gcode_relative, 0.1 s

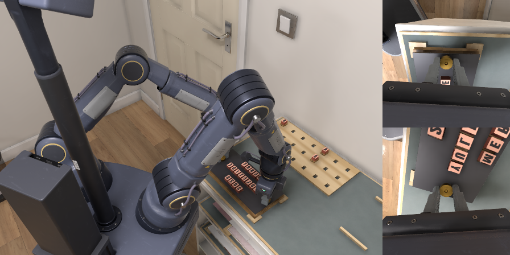R 249 -417 54, 0 0 -100, 99 -12 0, 23. L 361 -223 55, 1 0 -100, 84 -55 1, 23. Base. Camera -423 -508 984, 65 33 -68, 41 -91 -5

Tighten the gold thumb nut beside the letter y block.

T1 G91 G1 X0.1 Y-0.3 Z0.0 A0.0 B0.0 C-12.8 S0.0
T2 G91 G1 X0.3 Y-0.6 Z0.0 A0.0 B-0.1 C-12.8 S0.2
